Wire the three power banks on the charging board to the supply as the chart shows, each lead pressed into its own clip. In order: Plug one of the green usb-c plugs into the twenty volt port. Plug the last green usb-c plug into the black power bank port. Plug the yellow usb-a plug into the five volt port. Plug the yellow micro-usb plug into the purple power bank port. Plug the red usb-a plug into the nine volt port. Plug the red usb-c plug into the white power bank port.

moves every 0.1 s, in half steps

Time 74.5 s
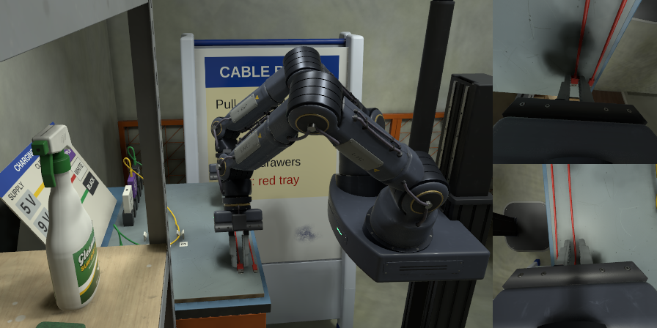C522 R488652536505592462401500487016e536549525 L496652463505590457599500511014e530548441

hold
hold
hold
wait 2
R490484497499500506500e509498493 L493480496499498509500
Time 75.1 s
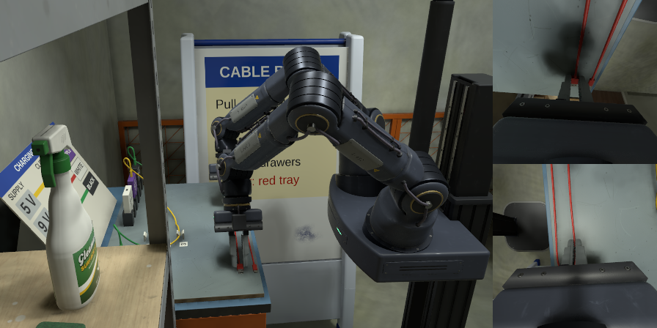C522 R488652536505592462401500487002e536549525 L496652463504590458599500511014e530548441

R472466488499498513500e515490495 L477460489497498517500
R441450474497498517500e511492497 L447444476497498521500e521480492
R416448462497498517500 L420444467495498520500e511492490
R396460455498500515500 L402456458495496520500
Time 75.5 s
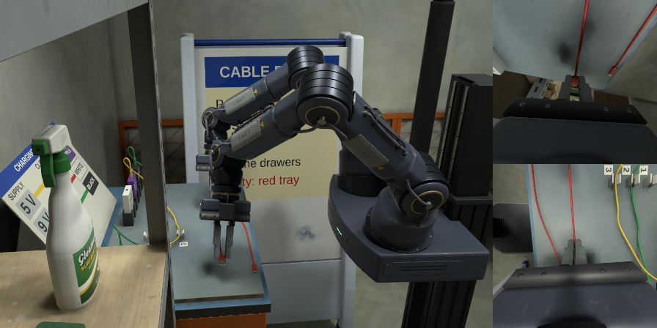C522 R474643530495592460402489486002e537548524 L483642457493589455598514513014e534545439

R391474452497500517500 L396468455495496520500
R391486452497500517500 L395480454495498520500
R388496450496498519500 L391490452497498521500
R387508452496498519500 L394502452497498521500e467542497
